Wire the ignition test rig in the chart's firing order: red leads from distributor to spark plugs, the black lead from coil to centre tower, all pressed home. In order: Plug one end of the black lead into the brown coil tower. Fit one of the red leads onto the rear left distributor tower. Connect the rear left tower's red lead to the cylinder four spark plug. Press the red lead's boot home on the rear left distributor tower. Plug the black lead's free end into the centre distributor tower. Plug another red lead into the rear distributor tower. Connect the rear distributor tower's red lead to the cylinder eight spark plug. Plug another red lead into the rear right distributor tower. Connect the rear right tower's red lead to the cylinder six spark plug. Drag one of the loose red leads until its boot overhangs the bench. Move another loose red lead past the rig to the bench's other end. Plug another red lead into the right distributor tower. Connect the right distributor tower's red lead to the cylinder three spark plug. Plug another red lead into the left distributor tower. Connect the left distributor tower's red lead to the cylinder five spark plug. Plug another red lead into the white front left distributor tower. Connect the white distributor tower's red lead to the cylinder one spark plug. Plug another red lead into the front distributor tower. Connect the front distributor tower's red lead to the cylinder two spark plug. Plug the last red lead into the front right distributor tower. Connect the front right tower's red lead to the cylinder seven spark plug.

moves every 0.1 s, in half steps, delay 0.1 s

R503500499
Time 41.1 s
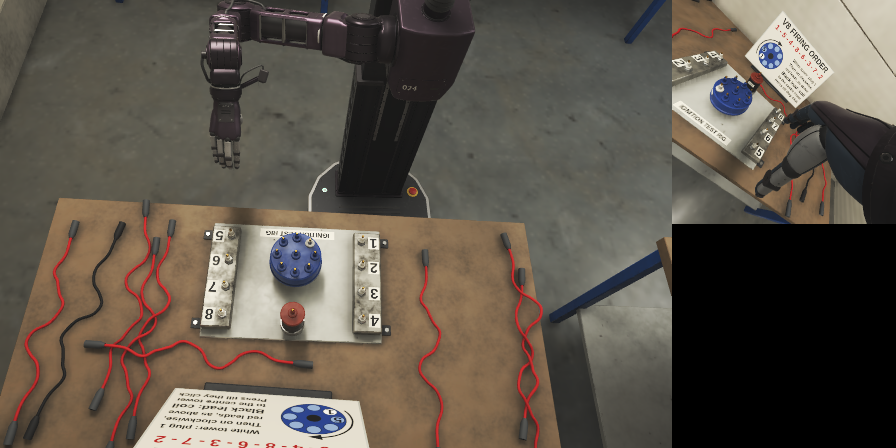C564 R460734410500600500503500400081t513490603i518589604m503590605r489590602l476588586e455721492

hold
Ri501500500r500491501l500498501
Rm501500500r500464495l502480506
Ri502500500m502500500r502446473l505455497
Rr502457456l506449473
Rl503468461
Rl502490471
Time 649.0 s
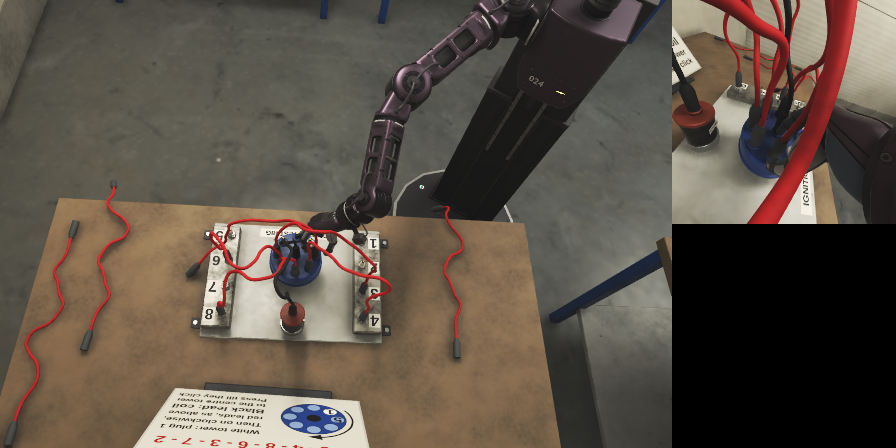C564 R509772365490593465403499525034t513516604i520563605m505562606r492533555l482533550e555709436

Rt501515500i499492501m498491501
Ri499492500m500490499
Rt500506499i499491499m500491498
Rt500509498i499491499m501487496
Rt500514496i500491499m501486495
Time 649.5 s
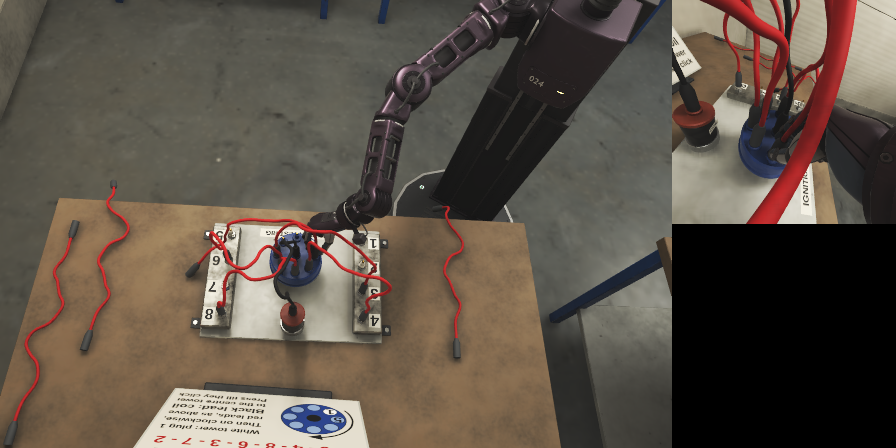C564 R509772365490593465403499525011t514529605i518553607m503552607r492533555l482533550e555709436

Rt500518494i500489498m501486494
Rt500521492i499488497m501487494
Rt500522492
Rt499524491i499490497
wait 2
R505496498504500502500
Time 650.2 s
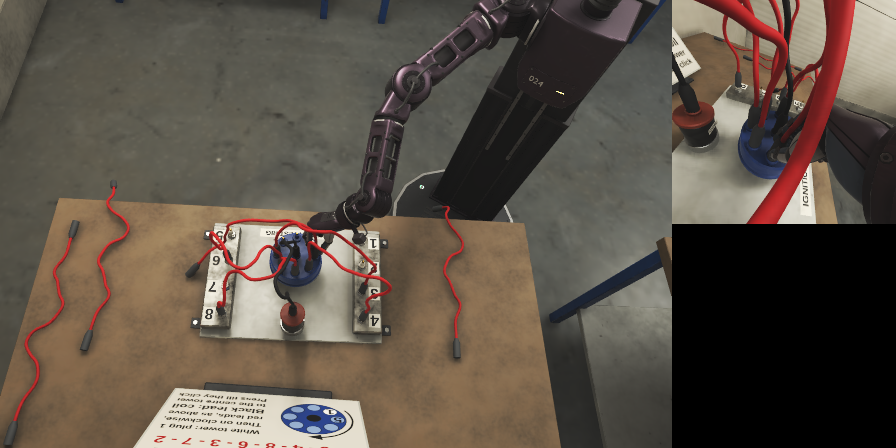C564 R508772366490593465403499525009t513529606i519551607m503550608r492533555l482533550e555709436

R506494496506500505500
R506500496506500505500
R506506496
R505514498
R504520495
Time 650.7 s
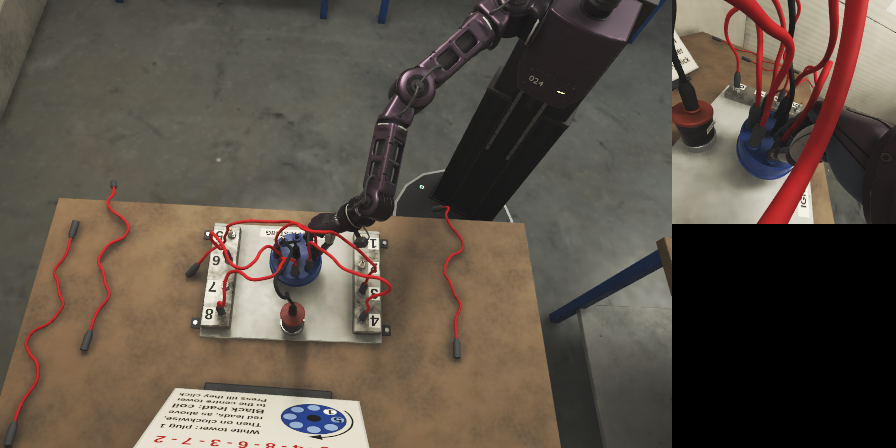C564 R509772365487594468403495526009t513530605i520551608m503551608r492533555l482533550e557710434

R503520497
Rt496505498
Rt496507497
Rt496510496
Rt496515494
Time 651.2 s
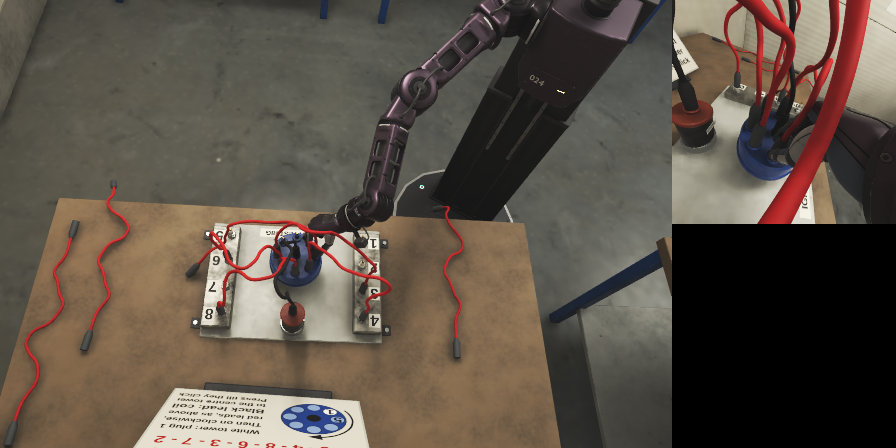C564 R508773365487594468403495526009t513528605i519549607m503550607r492533555l482533550e558710434

R508510497t497519493m501488495
R506500501t497523491
R506494501
R504490500e494486504
R504490500
hold
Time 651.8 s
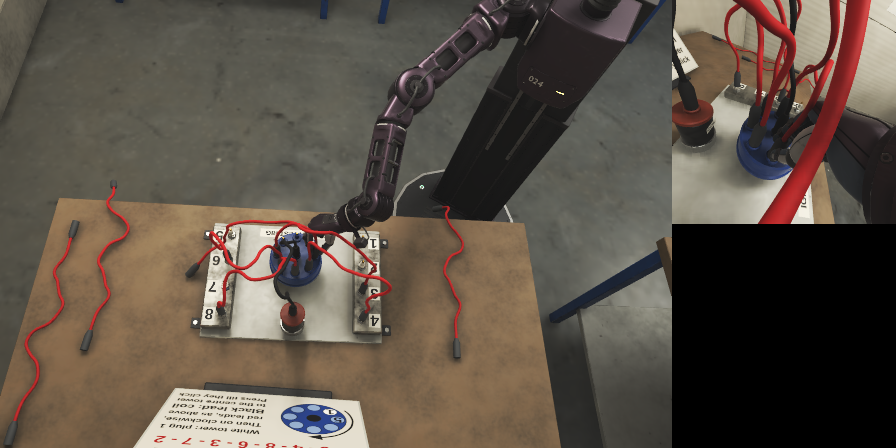C564 R508772365488594469403496526009t511529605i520550607m504551607r492533555l482533550e557709434

hold
hold
hold
Rt498503500i499495499m500493498
R506492505t501500500i500499500m500499500
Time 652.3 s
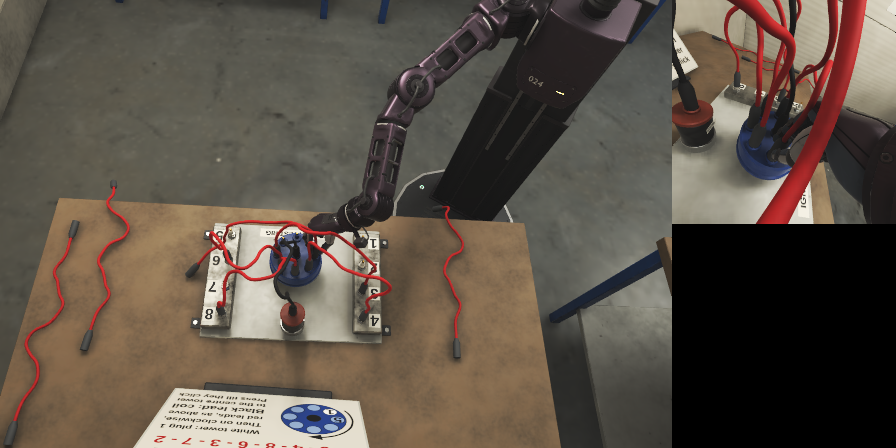C564 R508772365488594469403496526010t511529605i520550607m504551608r492533555l482533550e557708434

R515474529t500498500i499502500m500502500
R527454556t500497499i500506500m500504499
R539444579t500491499i499510498m500509498
R548448583t501488499i499515497m500511498e448442582
R547460572t501491500i500507498m501508499e465444563
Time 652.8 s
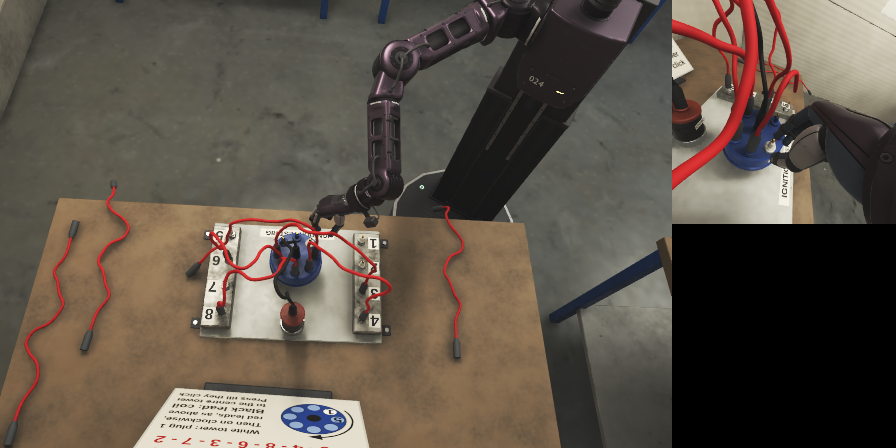C564 R515763378487594468403495525028t511521605i519562606m504559606r492533555l482533550e545699449

R541468556e478450545
R529480537t501499500i501497500m501500500
R516488523
hold
R501500503
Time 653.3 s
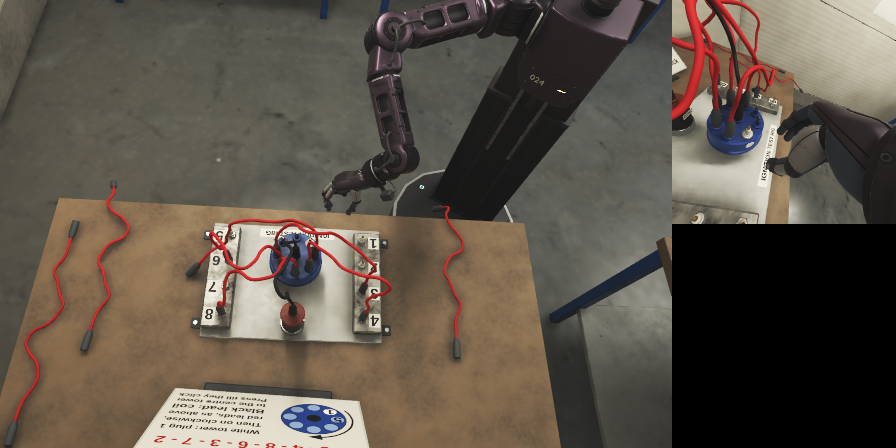C564 R521759387488594468403496525034t513516605i520563606m505562606r492533555l482533550e541692456

hold
hold
hold
R503514517
R503532532e493502515
R497548551e490506526
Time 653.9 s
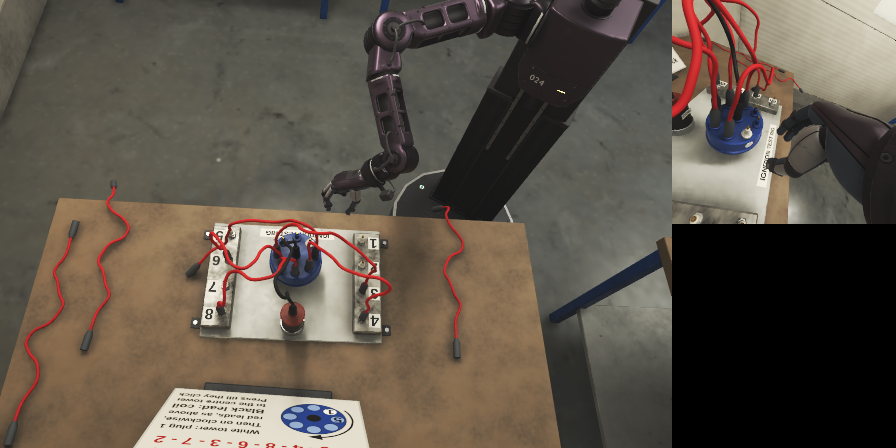C564 R521760387488594468403496525034t513516605i520563606m505562606r492533555l482533550e541693457

R487546558
R466530566
R446508570
R433490571
R433482562e488488565
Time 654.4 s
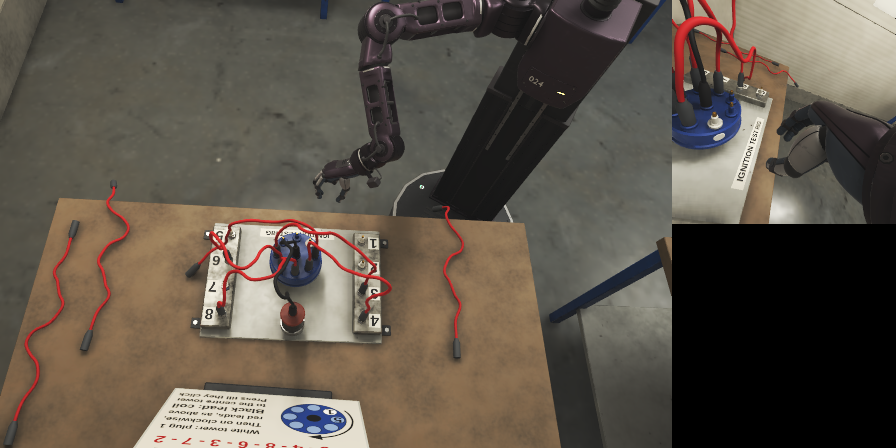C564 R512768404488594469403496525034t513516605i520563606m505562606r492533555l482533550e537694472

R455484537
R484492515
hold
hold
hold
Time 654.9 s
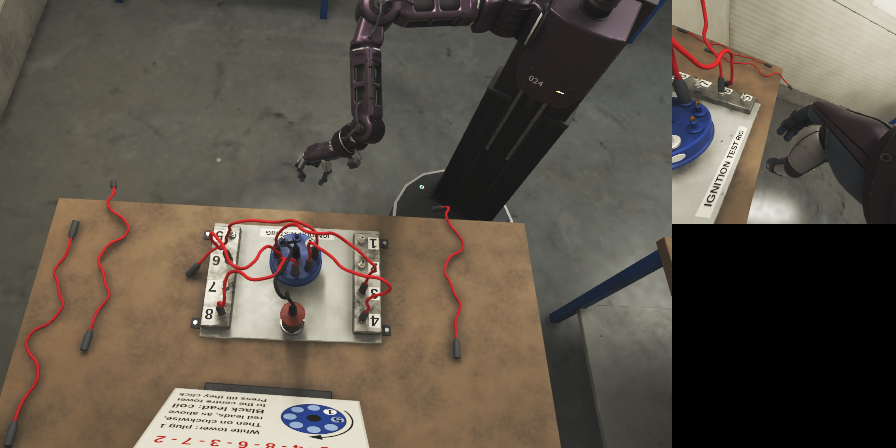C564 R505766410488594468403496525034t513516605i520563606m505562606r492533555l482533550e536693477

B500498500
B502494502
B504487504
B506480506
B508473508
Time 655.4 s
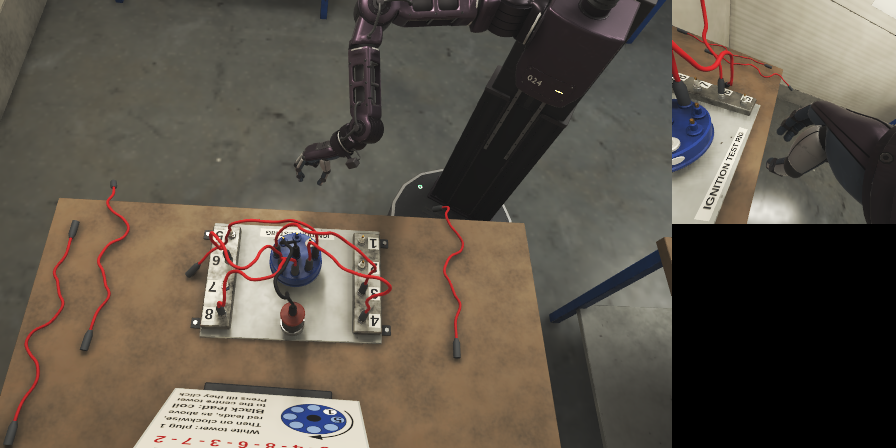C564 R503766410488594468403496525034t513516605i520563606m505562606r492533555l482533550e534693477

B510467510
B512461511
B513456513
B515451514
B516448516
